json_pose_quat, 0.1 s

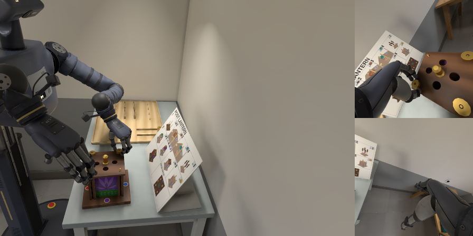R 400 -420 417, 0 0 -100, 97 -26 0, 96, tips 15 -12 123, 21 106 124, 4 106 125, -13 107 122, -28 104 102. L 427 -44 172, 0 -2 -100, -89 45 -1, 29, tips 15 -25 124, 23 -68 125, 6 -68 125, -10 -40 64, -21 -39 58. Base. Camera 615 -836 817, 5 87 -50, 99 1 11
{"right": {"position": [0.400, -0.420, 0.417], "rotation": [0.000, -0.794, -0.609, -0.001], "gripper": 0.096, "thumb": [0.015, -0.012, 0.123], "index": [0.021, 0.106, 0.124], "middle": [0.004, 0.106, 0.125], "ring": [-0.013, 0.107, 0.122], "little": [-0.028, 0.104, 0.102]}, "left": {"position": [0.427, -0.044, 0.172], "rotation": [0.004, 0.522, -0.853, 0.007], "gripper": 0.029, "thumb": [0.015, -0.025, 0.124], "index": [0.023, -0.068, 0.125], "middle": [0.006, -0.068, 0.125], "ring": [-0.010, -0.040, 0.064], "little": [-0.021, -0.039, 0.058]}, "base": [0.000, 0.000, 0.000]}

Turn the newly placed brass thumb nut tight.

{"right": {"position": [0.400, -0.421, 0.417]}, "left": {"rotation": [0.002, 0.688, -0.726, 0.001], "gripper": 0.021, "thumb": [0.015, -0.029, 0.124], "index": [0.023, -0.064, 0.125], "middle": [0.007, -0.064, 0.125], "ring": [-0.010, -0.040, 0.066], "little": [-0.021, -0.039, 0.060]}}
